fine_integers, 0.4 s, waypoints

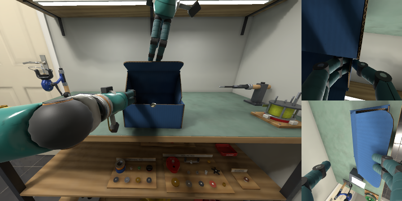R 561 -15 1054, 50 18 -84, -86 7 -50, 84, tips 0 -52 145, 12 48 147, -12 51 147. L 556 91 903, 98 -15 -11, 15 99 -7, 0, tips 0 7 145, 12 -7 146, -12 -8 146. Base. Head 0 20. Camera 197 0 1012, 94 0 -34, 0 -100 0
56050,-1504,105385,-18263,18640,-3148,8381,0,-5172,14525,1152,4772,14652,-1151,5066,14666,55616,9123,90326,693,16840,-1721,0,0,737,14546,1152,-689,14619,-1152,-833,14601,0,0,0,13,3493

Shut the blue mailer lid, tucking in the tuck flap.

56675,-1583,100485,-19013,20152,1881,8774,0,-5200,14523,1151,5406,14646,-1151,5125,14630,55638,9094,90488,682,16826,-1736,33,0,-617,13895,1152,432,14107,-1151,396,14023,-8,3,1,19,3489
